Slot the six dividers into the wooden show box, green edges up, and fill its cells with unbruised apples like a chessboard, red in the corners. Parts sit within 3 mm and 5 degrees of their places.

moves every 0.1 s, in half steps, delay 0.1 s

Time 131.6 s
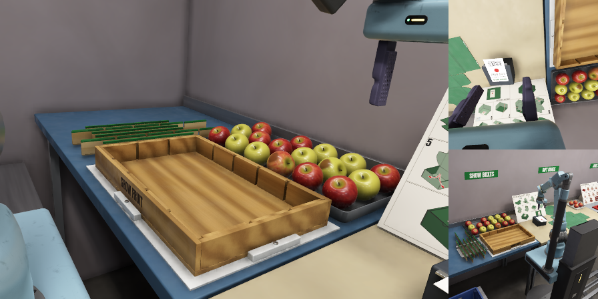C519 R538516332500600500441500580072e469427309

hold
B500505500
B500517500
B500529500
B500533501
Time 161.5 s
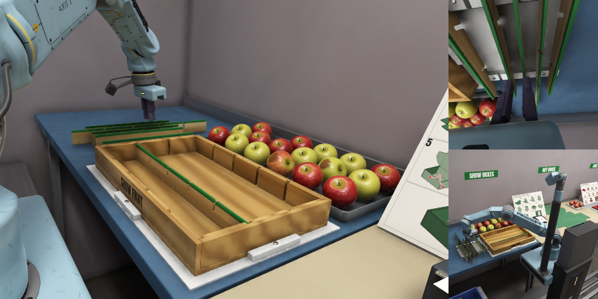C519 R444560485510599508434501575016e435482402

R486516543503514500500
R493508525
R497504511500502500500
hold
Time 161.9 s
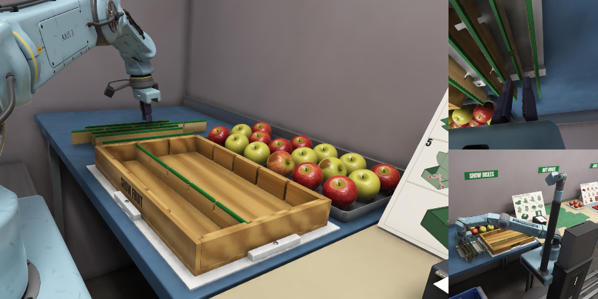C519 R441563492511599508441500581016e432498408

hold
hold
R500508500
R497516500501498499500
R499526499
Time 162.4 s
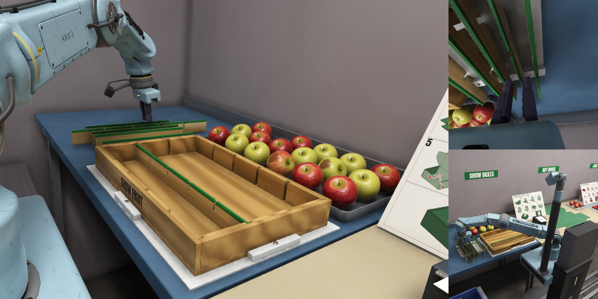C519 R441563493511599508442500581016e432499408

R500528497
R503526494
R503516494
R503508497
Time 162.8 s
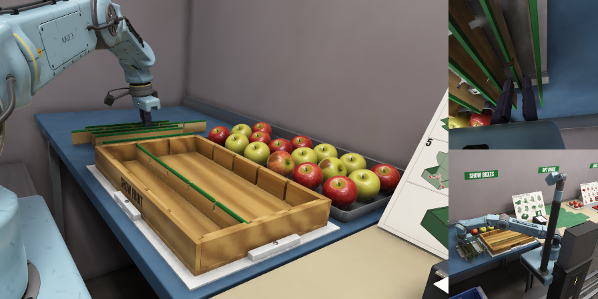C519 R441569492512599509441500581016e432499408

R501502499
hold
R500500500500500500484
hold
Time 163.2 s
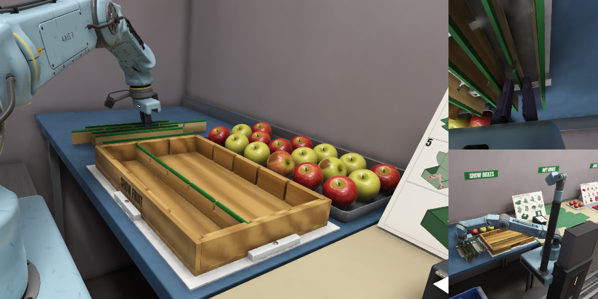C519 R441570491512599509441500581016e432499408

hold
hold
hold
hold
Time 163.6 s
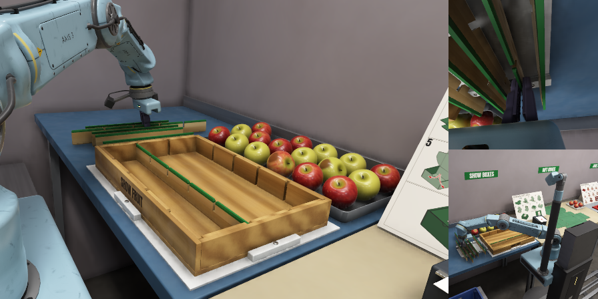C519 R441570491512599509441500581004e432499408

hold
hold
R500484500
R500464500
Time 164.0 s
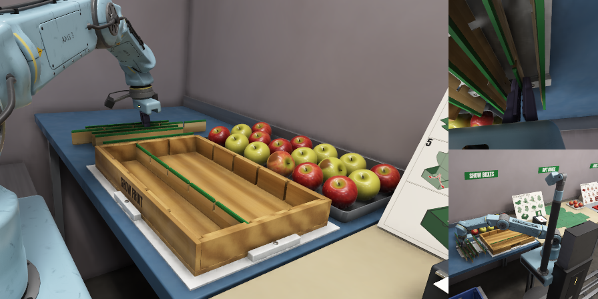C519 R441570491512599509441500581004e432499408

R502434496
R508416488500498500500
R521428467499484501500
R535454449499470501500
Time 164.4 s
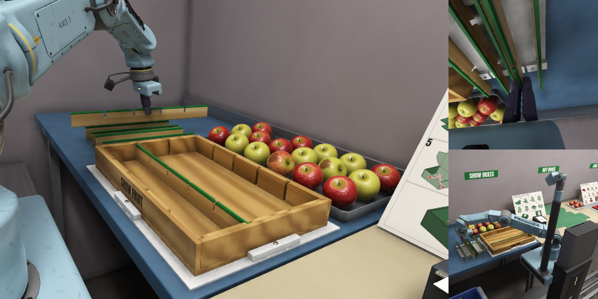C519 R442556490511599509439500579004e432491406

R542478437500464500500
R541494432500464500500
R542500431499462501500
R542500431499462501500
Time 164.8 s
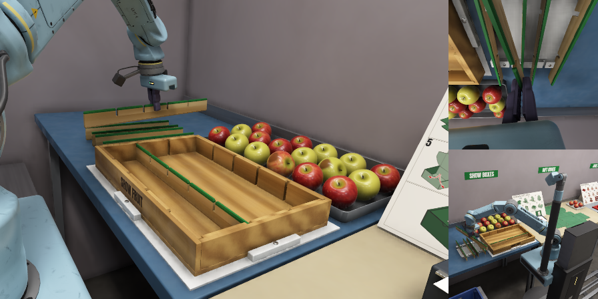C519 R451552476508599512420500560004e439471396

R542498431500464500500
R542498431500464500500
R544500429497464500500
R545500431497464500500
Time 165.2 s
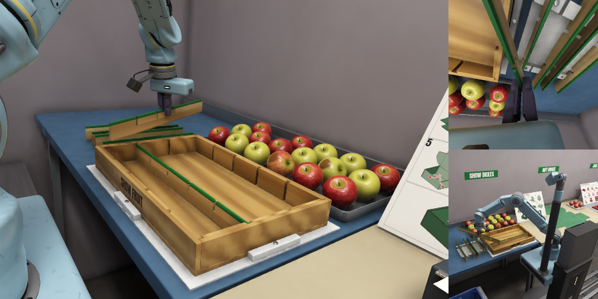C519 R461552461505599513407500536004e448459386

R544500429499462501500
R542498431500464500500
R544498432500464500500
R542498431500462500500
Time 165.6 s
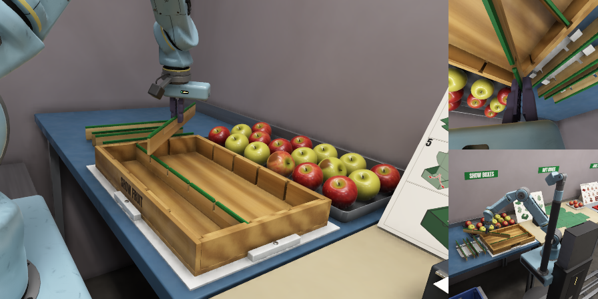C519 R470552446501599513400500508004e458452377

R545500431499464501500
R544500432499464501500
R544500432499464499500
R542498431499464499500
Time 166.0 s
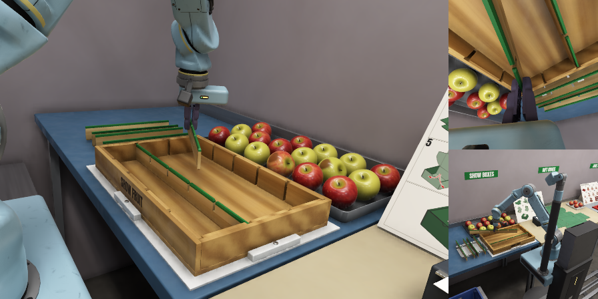C519 R480552430497599512402500480004e469447366

R542500431500464500500
R544502432500464500500
R542504431499464501500
R538510438499468501500
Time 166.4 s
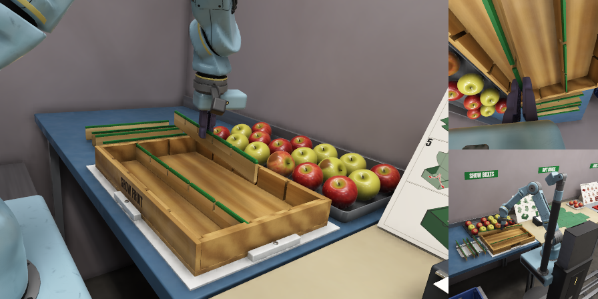C519 R489552417495599511410501457004e477444355

R527520459500478500500
R514524476500488500500
R506516492
R501504499500498500500
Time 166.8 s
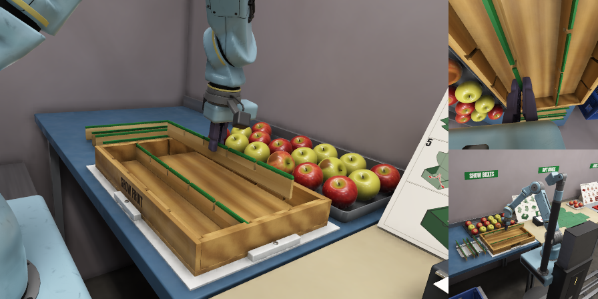C519 R495556407493599510419500441004e483445349

hold
hold
hold
R501504499
R501508499
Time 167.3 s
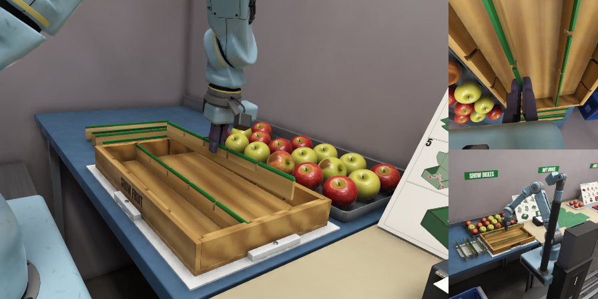C519 R495556407493599510419500441004e484445349

R500510500499502499500
R500512500
R500510503500500500500
R500508503
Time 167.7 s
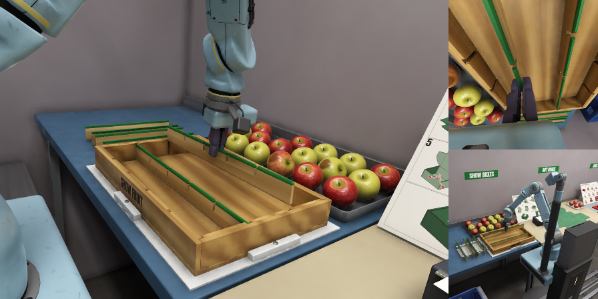C519 R495558407493599509419500442004e484446351

R497510503
R499514501501500501500
R501522499
R503528497504500502500
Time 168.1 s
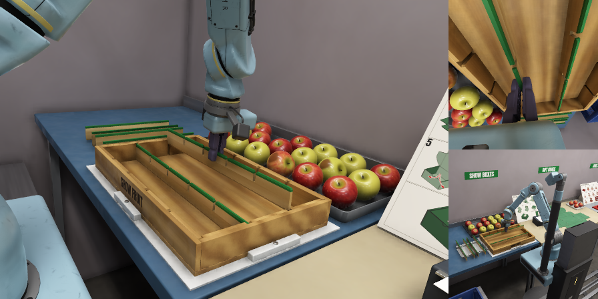C519 R495560408493599510419500441004e485447352

R501532499
R501530499
R500524500
R500518500
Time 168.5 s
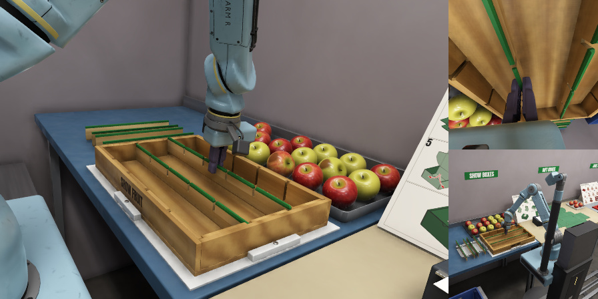C519 R495568407492599512419500441004e488451354

hold
hold
R500502500500500500510
hold
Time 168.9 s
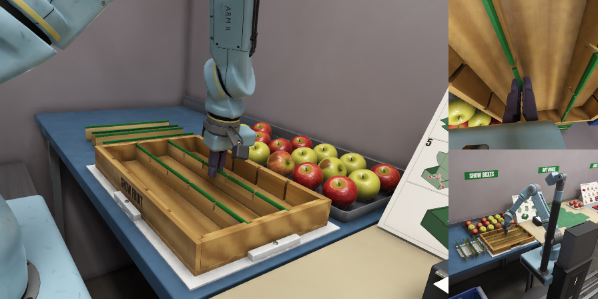C519 R495569407492599512419500441004e489452355

hold
hold
hold
hold
R496484498
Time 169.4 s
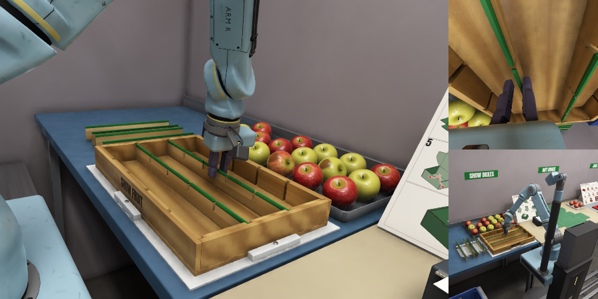C519 R495569407492599512419500441016e489452355

R492466497500502500500
R491448503499512499500
R490444512497522500500
R479456528497530500500
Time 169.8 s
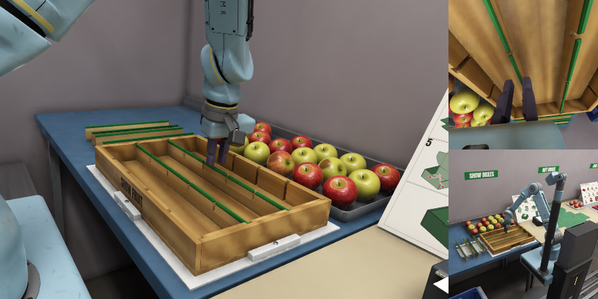C519 R494561408493599512415501447016e485448352

R470478538496536498500
R466492548496538498500
R463498548496538498500
R464500547496538498500
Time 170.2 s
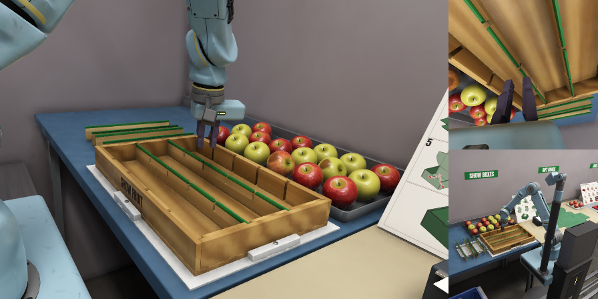C519 R487556416497599511404500471016e476445357

R463500548496538498500
R463500548497538500500
R464500547497538500500
R464502547497538500500
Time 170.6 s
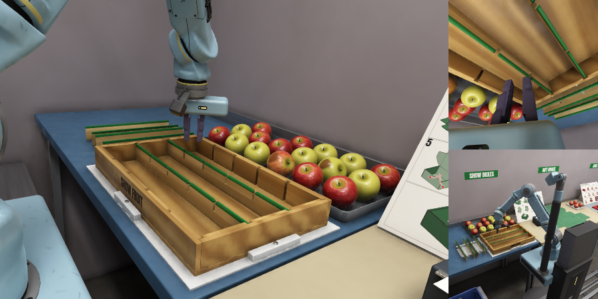C519 R479556427500600508400500500016e467446366

R464502547497538500500
R463500545497538500500
R463502545497538500500
R463502548496538501500
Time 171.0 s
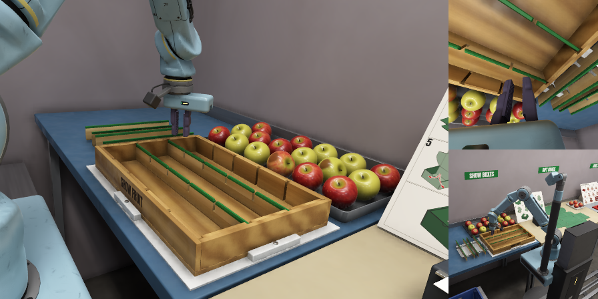C519 R471557437502600506404500528016e458450375

R463504548496538501500
R464508547499536501500
R461510547499538501500
R464512547497538503500
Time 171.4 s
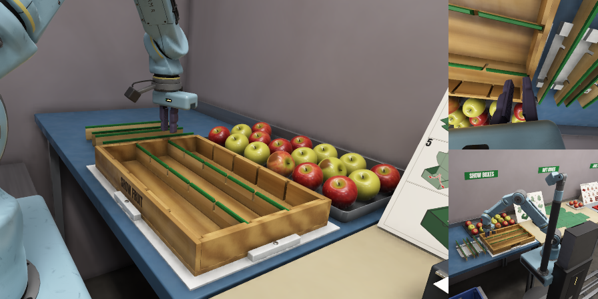C519 R464557446502600503414500551016e450455382

R463514545497538503500
R464516544497538503500
R466516543499534501500
R473516536499522501500
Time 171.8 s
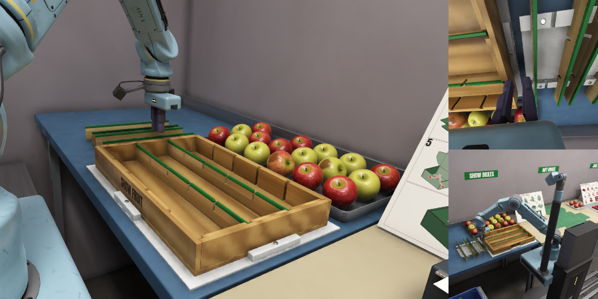C519 R455561457500600500435500576016e443462390

R481512526500512500500
R488506514
R496502504
hold
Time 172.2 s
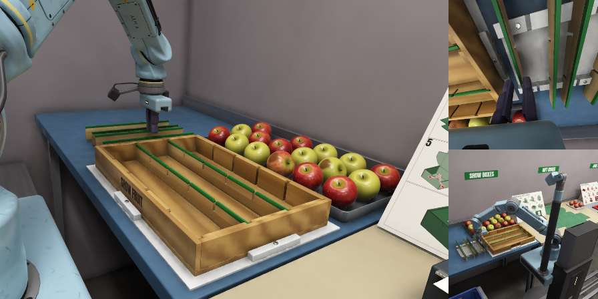C519 R451563461500600500441500581016e440467394

hold
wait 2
R499508501
R499518501501500501500
R500528500
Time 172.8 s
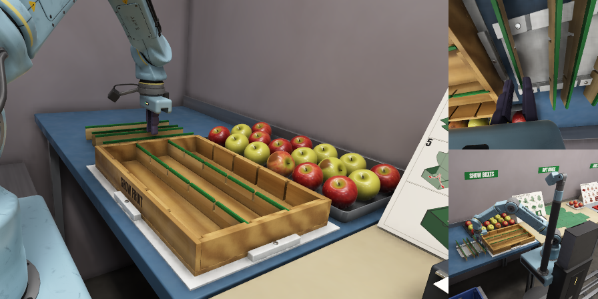C519 R451564462500600500441500581016e440468394

R502532496
R503526494
R503516494
R503506497
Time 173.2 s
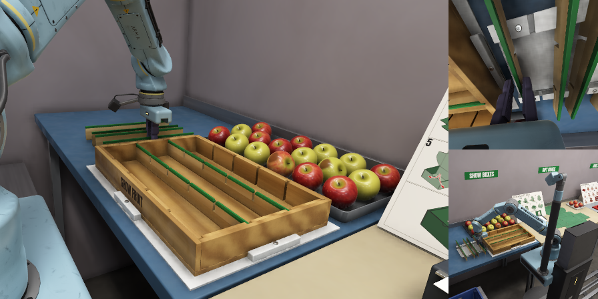C519 R451570461500600501441499581016e440470396

R501502499
hold
R500500500500500500484
hold
hold
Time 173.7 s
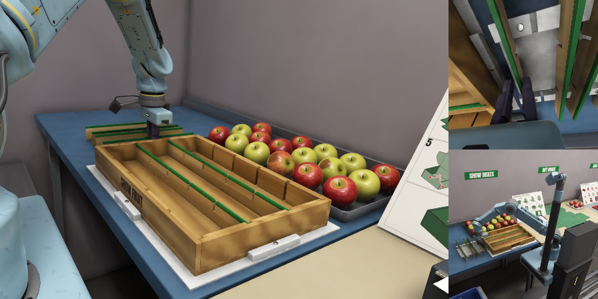C519 R452570461500600501441499581014e441471396

hold
hold
hold
hold
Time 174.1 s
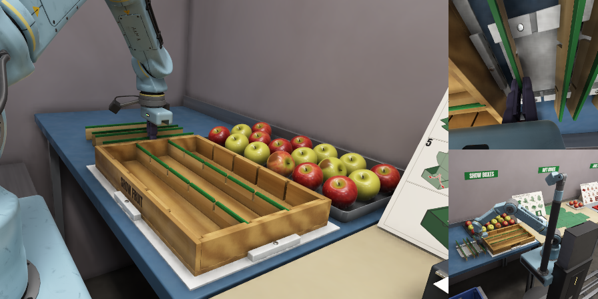C519 R452570461500600501441499581004e441471396

hold
R500484500
R500462500
R501430499
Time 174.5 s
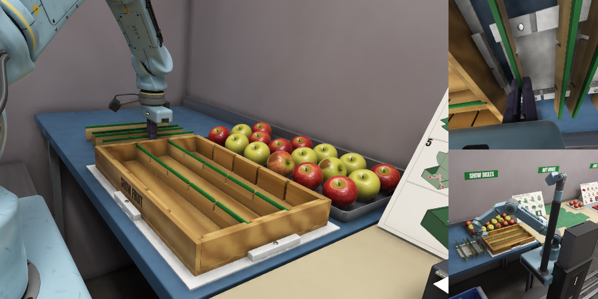C519 R452568461500600501441499581004e441470395

R507414490
R526430460499500501500
R545460428
R556484413
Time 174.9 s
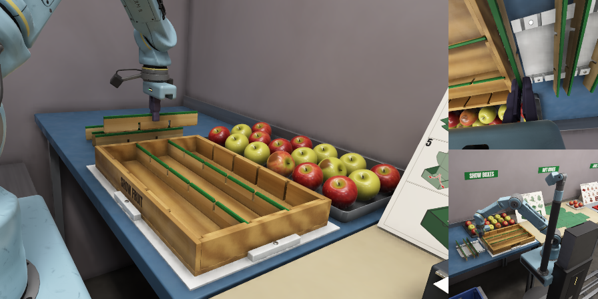C519 R455553455499600501441499581004e441460388

R556494407
R559500405497500500500
R560502406
R559502407
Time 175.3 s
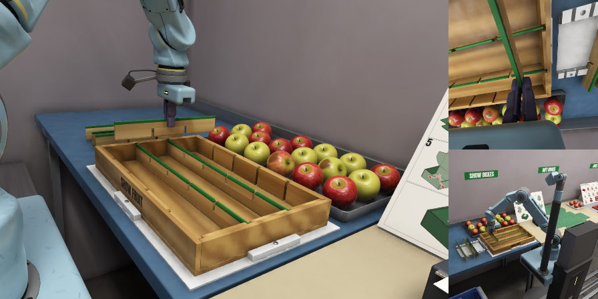C519 R468552434499600500441499581004e448449377

R559500407499500501500
R560500406
R559500407
R557500406
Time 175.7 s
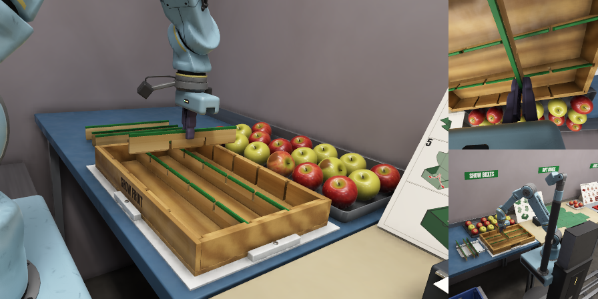C519 R481553414498600500441499581004e455443366

R557500406499500501500
R559502407
R560500409
R557502409497500500500
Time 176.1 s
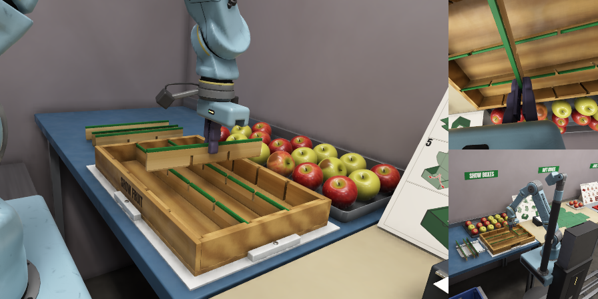C519 R492553396498600499441499581004e463438356

R554504414
R541512438
R523516465
R509512486
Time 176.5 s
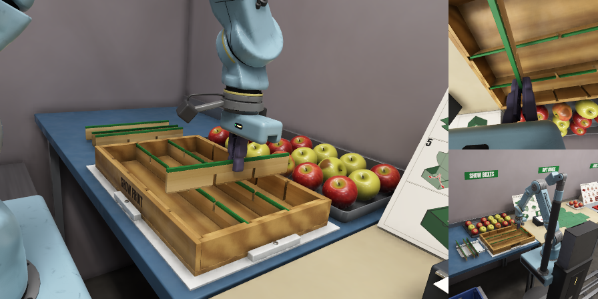C519 R504554378498600498441500581004e469437348

hold
hold
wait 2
R500506500
R501512499
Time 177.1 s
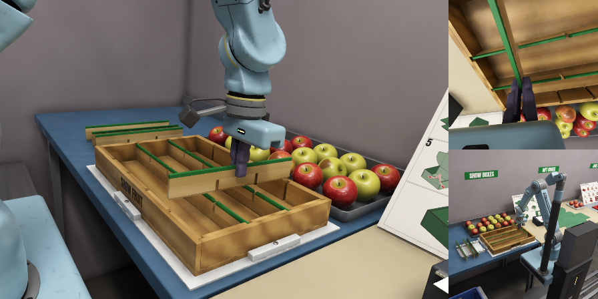C519 R505555377498600498441501581004e470437348

R501514499
R500512500
R501510501
R504508502
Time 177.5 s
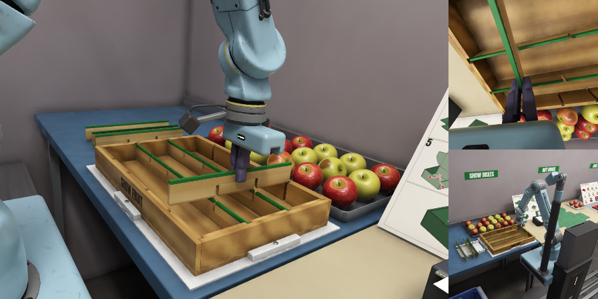C519 R505558377498600498441500581004e472439349

R503510500501500499500
R500514500
R497522500503500497500
R499528499503500497500
